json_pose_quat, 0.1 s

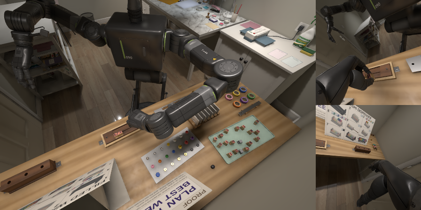R 318 -400 241, 0 0 -100, 100 0 0, 96, tips 15 -12 123, 21 106 124, 4 106 125, -13 107 122, -28 104 102. L 417 83 107, -10 -15 -98, 51 84 -17, 3, tips 15 -33 124, 16 -58 126, 7 -45 63, -10 -43 56, -22 -42 51. Base. Camera 721 218 694, -58 -9 -81, -15 99 0
{"right": {"position": [0.318, -0.400, 0.241], "rotation": [0.001, -0.707, -0.707, 0.001], "gripper": 0.096, "thumb": [0.015, -0.012, 0.123], "index": [0.021, 0.106, 0.124], "middle": [0.004, 0.106, 0.125], "ring": [-0.013, 0.107, 0.122], "little": [-0.028, 0.104, 0.102]}, "left": {"position": [0.417, 0.083, 0.107], "rotation": [0.026, -0.267, -0.960, 0.084], "gripper": 0.003, "thumb": [0.015, -0.033, 0.124], "index": [0.016, -0.058, 0.126], "middle": [0.007, -0.045, 0.063], "ring": [-0.010, -0.043, 0.056], "little": [-0.022, -0.042, 0.051]}, "base": [0.000, 0.000, 0.000]}

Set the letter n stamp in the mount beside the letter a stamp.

{"right": {"position": [0.319, -0.400, 0.241], "rotation": [0.002, -0.707, -0.707, 0.001]}, "left": {"position": [0.432, 0.020, 0.098], "rotation": [0.040, -0.389, -0.916, 0.089], "gripper": 0.000, "thumb": [0.016, -0.045, 0.121], "index": [0.018, -0.045, 0.122], "little": [-0.021, -0.041, 0.051]}}
